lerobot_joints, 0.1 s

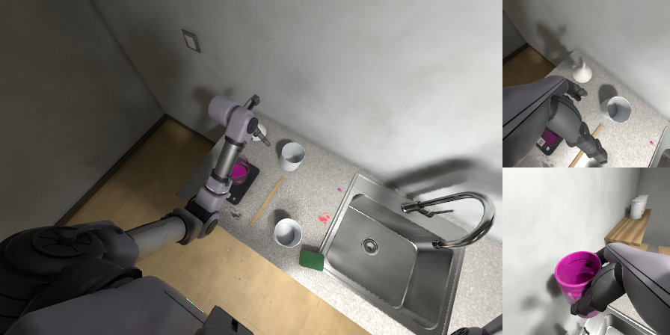R joints 45 37 82 12 -77 78, 658 -592 522, 66 19 -73, 28 -96 0, 67, tips 14 7 127, 24 90 128, 5 89 125, -14 88 121, -37 88 109. L joints 20 -5 109 6 -107 76, 533 187 298, 11 -72 -69, -47 -65 60, 96, tips 15 12 123, 26 -105 124, 5 -106 125, -16 -106 122, -40 -102 103. Torso joints 728. Base. Head 32 68. Camera 208 30 906, 31 20 -93, 53 -85 0
{"right_j1.pos": 44.7, "right_j2.pos": 37.2, "right_j3.pos": 81.8, "right_j4.pos": 12.3, "right_j5.pos": -77.2, "right_j6.pos": 77.6, "right_grip.pos": 70, "right_thumb_x.pos": 13.8, "right_thumb_y.pos": 6.9, "right_thumb_z.pos": 126.6, "right_index_x.pos": 24.4, "right_index_y.pos": 89.9, "right_index_z.pos": 127.6, "right_middle_x.pos": 5.0, "right_middle_y.pos": 88.7, "right_middle_z.pos": 125.2, "right_ring_x.pos": -14.5, "right_ring_y.pos": 88.2, "right_ring_z.pos": 121.5, "right_little_x.pos": -36.7, "right_little_y.pos": 88.3, "right_little_z.pos": 109.3, "left_j1.pos": 19.8, "left_j2.pos": -4.6, "left_j3.pos": 109.3, "left_j4.pos": 6.1, "left_j5.pos": -106.8, "left_j6.pos": 76.4, "left_grip.pos": 100, "left_thumb_x.pos": 15.0, "left_thumb_y.pos": 12.0, "left_thumb_z.pos": 123.1, "left_index_x.pos": 25.9, "left_index_y.pos": -105.5, "left_index_z.pos": 124.4, "left_middle_x.pos": 5.0, "left_middle_y.pos": -106.2, "left_middle_z.pos": 125.3, "left_ring_x.pos": -16.1, "left_ring_y.pos": -106.4, "left_ring_z.pos": 121.7, "left_little_x.pos": -39.7, "left_little_y.pos": -102.0, "left_little_z.pos": 103.2, "t1.pos": 728.1, "forward.pos": 0.0, "left.pos": 0.0, "turn_left.pos": 0.0, "pan.pos": 31.9, "tilt.pos": 68.3}

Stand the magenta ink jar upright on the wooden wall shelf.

{"right_j1.pos": 45.2, "right_j2.pos": 37.1, "right_j3.pos": 81.5, "right_j4.pos": 12.0, "right_j5.pos": -77.6, "right_j6.pos": 77.0, "right_grip.pos": 55, "right_thumb_x.pos": 16.3, "right_thumb_y.pos": 34.7, "right_thumb_z.pos": 124.5, "right_index_x.pos": 23.6, "right_index_y.pos": 81.4, "right_index_z.pos": 128.8, "right_middle_x.pos": 5.0, "right_middle_y.pos": 74.7, "right_middle_z.pos": 123.3, "right_ring_x.pos": -14.6, "right_ring_y.pos": 88.1, "right_ring_z.pos": 121.5, "right_little_x.pos": -36.6, "right_little_y.pos": 88.8, "right_little_z.pos": 109.4, "left_j1.pos": 19.7, "left_j2.pos": -4.7, "left_j3.pos": 109.4, "left_j4.pos": 6.0, "left_j5.pos": -106.7, "left_j6.pos": 76.3, "left_grip.pos": 100, "left_thumb_x.pos": 15.0, "left_thumb_y.pos": 11.9, "left_thumb_z.pos": 123.1, "left_index_x.pos": 25.9, "left_index_y.pos": -105.4, "left_index_z.pos": 124.4, "left_middle_x.pos": 5.0, "left_middle_y.pos": -106.2, "left_middle_z.pos": 125.3, "left_ring_x.pos": -16.1, "left_ring_y.pos": -106.3, "left_ring_z.pos": 121.7, "left_little_x.pos": -39.7, "left_little_y.pos": -102.0, "left_little_z.pos": 103.2, "t1.pos": 728.2, "forward.pos": 25.0, "left.pos": -58.2, "turn_left.pos": -3.0, "pan.pos": 31.9, "tilt.pos": 68.3}
